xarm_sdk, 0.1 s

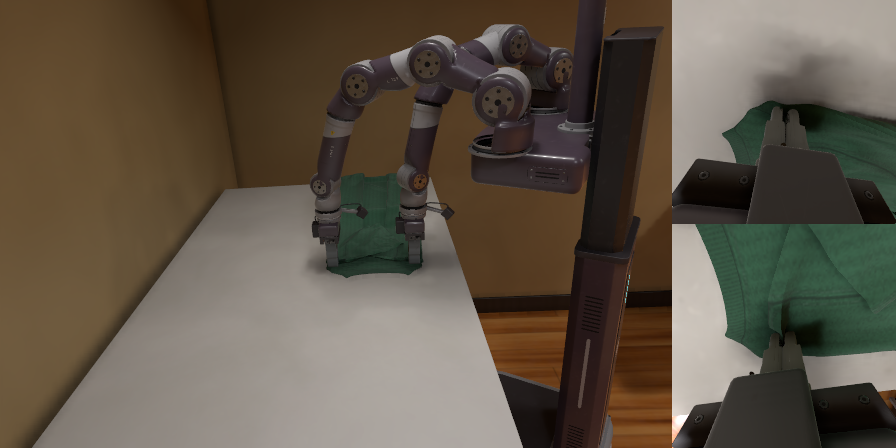R 283 155 17, 0 1 -100, 50 -87 -1, 4. L 473 260 16, 0 0 -100, 50 -86 0, 5. Base. Camera -253 1242 657, 53 -74 -40, -83 -55 -8
right.set_servo_cartesian([283.0, 154.8, 16.8, -179.6, -0.4, 29.8])
right.set_gripper_position(37)
left.set_servo_cartesian([472.7, 259.7, 16.4, -179.9, 0.0, 30.2])
left.set_gripper_position(50)
base.move(0.0, 0.0, 0.0)

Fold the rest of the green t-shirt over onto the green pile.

right.set_servo_cartesian([283.4, 154.0, 15.0, -179.7, -0.4, 29.7])
right.set_gripper_position(22)
left.set_servo_cartesian([472.7, 258.6, 13.3, -179.9, 0.2, 30.2])
left.set_gripper_position(41)
